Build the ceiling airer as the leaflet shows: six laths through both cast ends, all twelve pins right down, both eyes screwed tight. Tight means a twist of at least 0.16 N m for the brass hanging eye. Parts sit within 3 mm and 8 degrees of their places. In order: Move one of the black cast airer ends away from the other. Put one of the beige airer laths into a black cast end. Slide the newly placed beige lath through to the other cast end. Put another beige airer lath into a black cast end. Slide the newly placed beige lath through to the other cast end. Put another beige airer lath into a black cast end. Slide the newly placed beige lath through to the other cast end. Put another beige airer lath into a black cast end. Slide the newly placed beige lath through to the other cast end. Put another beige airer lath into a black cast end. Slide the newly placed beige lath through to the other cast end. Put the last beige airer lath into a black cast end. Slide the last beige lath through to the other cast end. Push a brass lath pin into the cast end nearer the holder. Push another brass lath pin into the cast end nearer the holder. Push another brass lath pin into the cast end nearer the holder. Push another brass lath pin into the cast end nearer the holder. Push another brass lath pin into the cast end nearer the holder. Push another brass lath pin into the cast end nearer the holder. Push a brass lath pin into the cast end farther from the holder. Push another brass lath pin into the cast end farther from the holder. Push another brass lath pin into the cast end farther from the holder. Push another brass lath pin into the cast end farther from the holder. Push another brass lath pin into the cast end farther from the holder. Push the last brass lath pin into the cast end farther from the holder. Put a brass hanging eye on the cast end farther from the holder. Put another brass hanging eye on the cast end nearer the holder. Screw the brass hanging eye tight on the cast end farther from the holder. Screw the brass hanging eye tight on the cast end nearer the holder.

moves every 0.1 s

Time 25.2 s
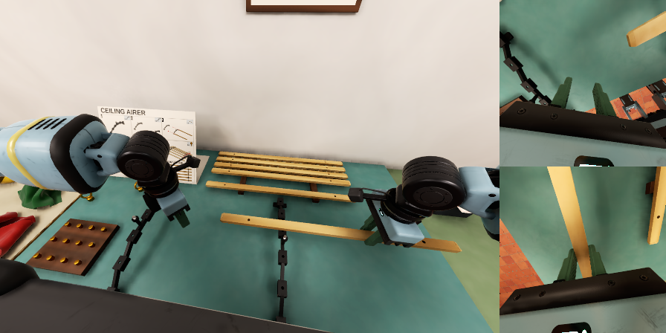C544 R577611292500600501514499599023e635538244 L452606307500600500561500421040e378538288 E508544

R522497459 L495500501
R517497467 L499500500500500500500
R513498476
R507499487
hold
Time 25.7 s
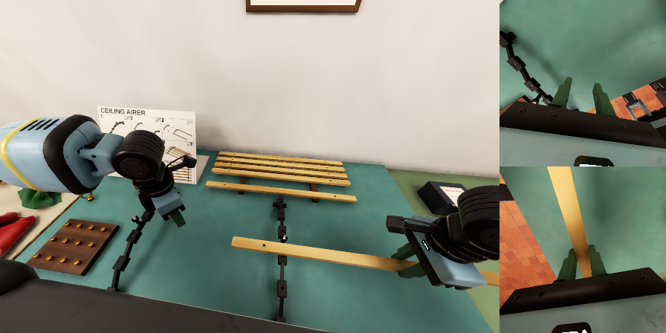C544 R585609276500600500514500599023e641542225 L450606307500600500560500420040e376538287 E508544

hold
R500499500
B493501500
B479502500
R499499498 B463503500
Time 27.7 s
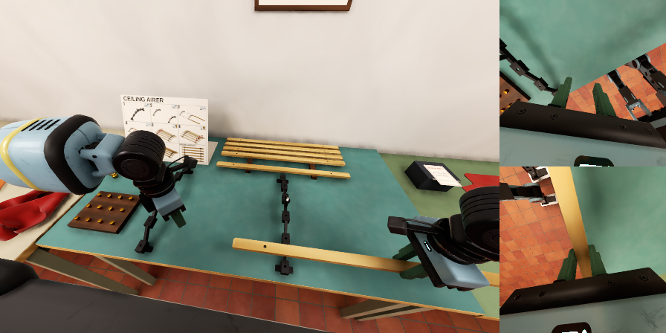C544 R587610276500600500514500599023e641542224 L452606307500600500558500419043e377538288 E508544

R530515496 L523501490500512500500
R537519496 L528501489500516500500
R542521495 L530501488500518500500
R544522494 L531502487500518500500e528495520
R544522495 L532502487500517499500
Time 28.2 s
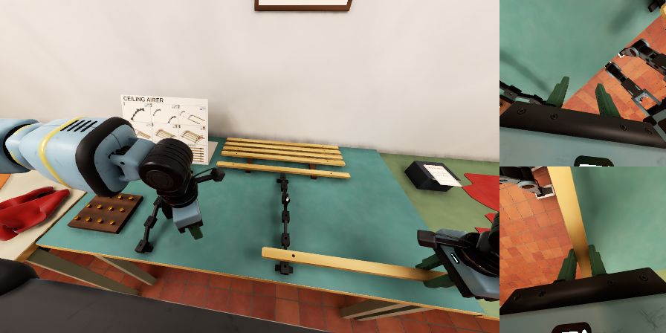C544 R606620273500600500514500599023e643548208 L466606301500600500533500406050e390537298 E508544

R544523495 L533501487500518499500
R541523494 L532501487500518500500
R537522495 L531501487500518500500
R531522495 L529501488500517500500
R523522496 L528501488500516499500
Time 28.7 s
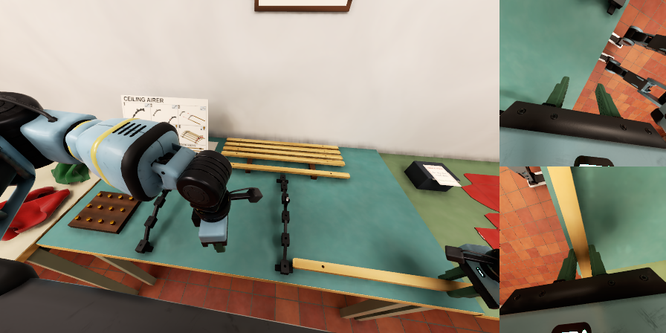C544 R627633270500600499514501599023e642550201 L483607294499600500500500400050e408537307 E508544

R508517498 L522501491500512499500e526498507
R495511500 L515501494500509500500
R493504500 L507500497
R497501500
hold
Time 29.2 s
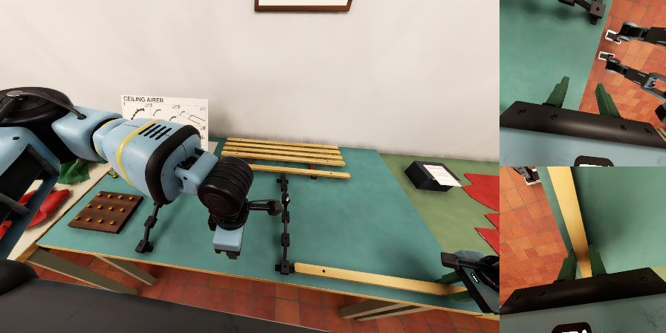C544 R628638269500600500514500599023e642550202 L490607290500600500486500401050e417536309 E508544

hold
R496499499
R492499499
R491499499
R492499499
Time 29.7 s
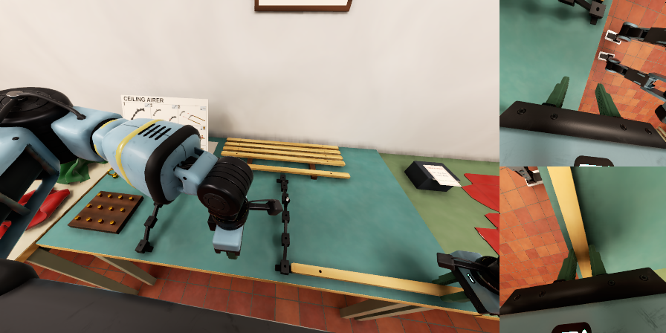C544 R625638269500600500514500599023e642550202 L490607290500600500486500401050e417537309 E508544

R494499500
R495500500
R496500501
R496500501
R494500501
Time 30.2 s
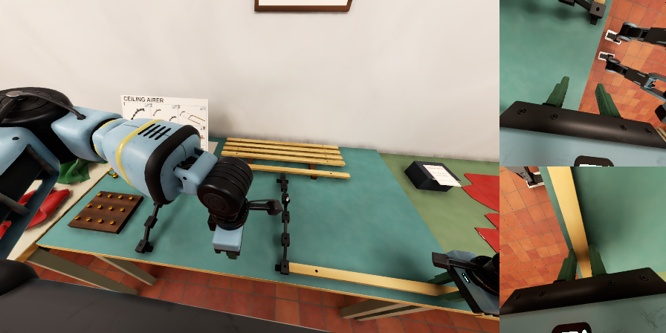C544 R623638269500600500514500599023e642550203 L490607290500600500486500401050e416537309 E508544

R494500500
R496500500
hold
hold
hold
R488500502 L500500500500500500486
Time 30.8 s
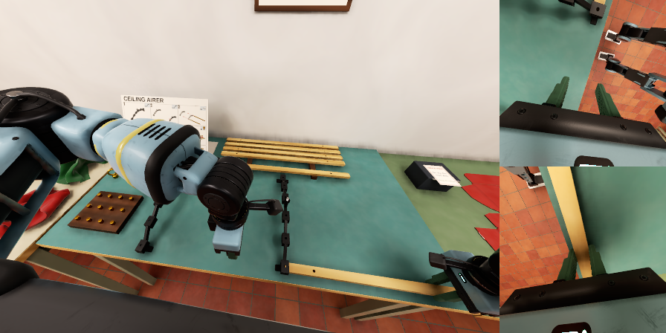C544 R621638269500600500514500599023e642550204 L490607290500600500486500401050e416537309 E508544

R475500504
R464500505
R456500506
R452501506e498498536
R451501507e495497543 L499501500
